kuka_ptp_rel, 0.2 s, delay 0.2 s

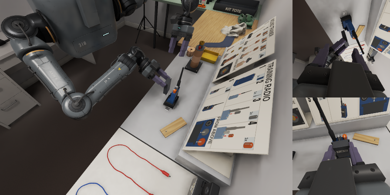R joints 60 7 -90 113 -8 -92 91, 442 150 170, 84 25 -48, 28 -96 -1, 43. L joints 139 73 -122 128 -66 26 -133, 408 258 279, 17 -43 -89, 95 -18 26, 67. Torso joints 503. Base. Camera 717 -269 673, -43 43 -80, 71 71 0

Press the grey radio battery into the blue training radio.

R: PTP_REL {A1 -0.21, A2 -0.34, A3 0.48, A4 -1.04, A5 0.01, A6 0.56, A7 -0.40}
R: GRIP(33.4)
L: PTP_REL {A1 0.09, A2 0.19, A3 0.07, A4 0.13, A5 -0.22, A6 0.06, A7 -0.04}
